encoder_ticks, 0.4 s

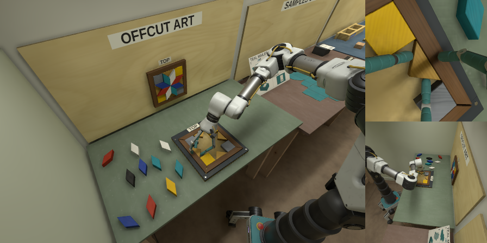R joints 66 68 -94 125 59 -51 79, 518 -216 34, 30 30 -91, 93 -29 21, 43, tips 0 -29 200, 23 13 199, -25 14 200. Torso joints 433. Base. Camera 452 277 788, 17 -66 -73, -98 -20 -5
2802,2824,981,3470,2714,1472,2949,43,0,-29,200,23,13,199,-25,14,200,433,0,0,2048

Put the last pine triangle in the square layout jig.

2817,2838,988,3489,2730,1458,2946,40,0,-27,199,25,14,199,-24,14,199,433,0,0,2048
